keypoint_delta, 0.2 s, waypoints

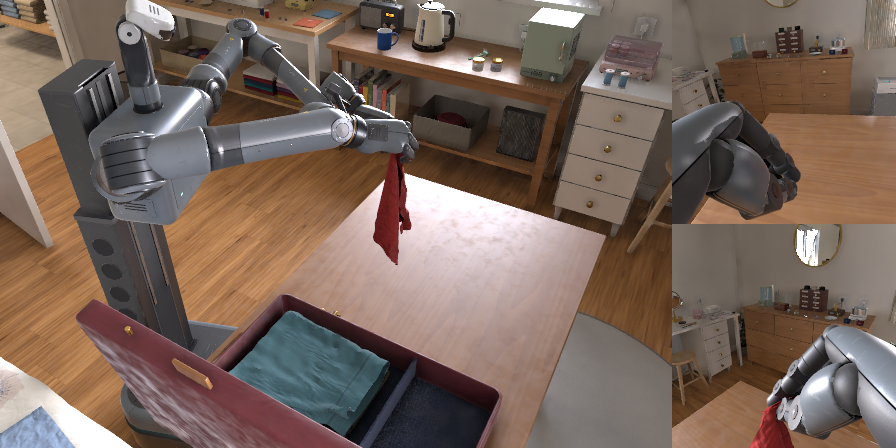R 131 607 1035, 37 74 56, 93 -25 -28, 0, tips 13 45 122, 24 48 124, 6 52 127, -13 48 121. L 122 807 1368, 17 82 -55, -98 21 1, 0, tips 15 -41 122, 24 -51 125, 6 -51 125, -13 -51 121. Base. Camera 1054, -1 62 79, 100 2 0

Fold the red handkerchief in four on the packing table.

R500500499499500501499500501t509528485i498480490m500485492r500501500 L491521472495486482496487482t500498499i500502499m500501499r500500500 B500500500
